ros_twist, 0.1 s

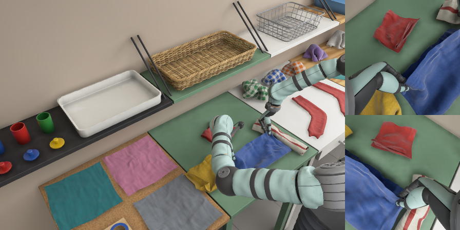R 517 -119 45, -63 24 -74, 77 4 -64, 0, tips 11 35 105, 17 40 105, 2 40 106. L 505 115 46, -63 -19 -75, -77 5 64, 0, tips 11 -34 105, 18 -40 105, 4 -41 105. Base. Camera -71 796 1028, 64 -42 -65, -58 -81 -4

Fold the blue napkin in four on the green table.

right_twist: {linear: {x: 0.039, y: -0.002, z: -0.045}, angular: {x: -0.06, y: 0.17, z: 0.02}}
right_gripper: {position: 0.000}
right_thumb: {thumb_x: 0.000, thumb_y: 0.000, thumb_z: 0.000}
right_index: {index_x: 0.000, index_y: 0.000, index_z: 0.000}
right_middle: {middle_x: 0.000, middle_y: 0.000, middle_z: 0.000}
left_twist: {linear: {x: 0.039, y: -0.002, z: -0.041}, angular: {x: 0.04, y: 0.14, z: -0.05}}
left_gripper: {position: 0.000}
left_thumb: {thumb_x: 0.000, thumb_y: 0.000, thumb_z: 0.000}
left_index: {index_x: 0.000, index_y: 0.000, index_z: 0.000}
left_middle: {middle_x: 0.000, middle_y: 0.000, middle_z: 0.000}
cmd_vel: {linear: {x: 0.000, y: 0.000}, angular: {z: 0.00}}
